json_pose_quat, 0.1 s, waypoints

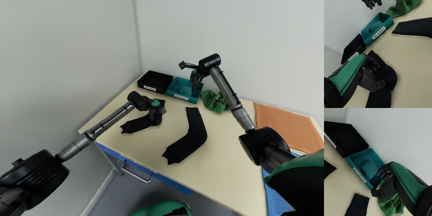R 615 -346 948, 4 -2 -100, 94 -34 5, 45, tips 16 19 124, 21 78 125, 4 80 125, -12 78 122, -27 80 109. L 551 -107 835, 4 0 -100, -76 65 -3, 39, tips 15 -20 124, 21 -74 125, 4 -74 125, -12 -72 122, -28 -75 109. Base. Head -15 40. Camera 122 -22 1331, 68 -20 -71, -26 -97 2
{"right": {"position": [0.615, -0.346, 0.948], "rotation": [0.020, 0.820, 0.572, 0.012], "gripper": 0.045, "thumb": [0.016, 0.019, 0.124], "index": [0.021, 0.078, 0.125], "middle": [0.004, 0.080, 0.125], "ring": [-0.012, 0.078, 0.122], "little": [-0.027, 0.080, 0.109]}, "left": {"position": [0.551, -0.107, 0.835], "rotation": [0.015, -0.417, 0.909, -0.009], "gripper": 0.039, "thumb": [0.015, -0.020, 0.124], "index": [0.021, -0.074, 0.125], "middle": [0.004, -0.074, 0.125], "ring": [-0.012, -0.072, 0.122], "little": [-0.028, -0.075, 0.109]}, "base": [0.000, 0.000, 0.000], "head": [-0.263, 0.696]}

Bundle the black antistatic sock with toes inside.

{"right": {"position": [0.621, -0.327, 0.938], "rotation": [0.022, 0.823, 0.567, 0.011], "gripper": 0.042, "thumb": [0.015, 0.018, 0.124], "index": [0.021, 0.074, 0.125], "middle": [0.004, 0.076, 0.125], "ring": [-0.012, 0.075, 0.122], "little": [-0.027, 0.077, 0.109]}, "left": {"position": [0.552, -0.102, 0.855], "rotation": [0.012, -0.417, 0.909, -0.008], "gripper": 0.040, "ring": [-0.012, -0.074, 0.122], "little": [-0.028, -0.076, 0.109]}}
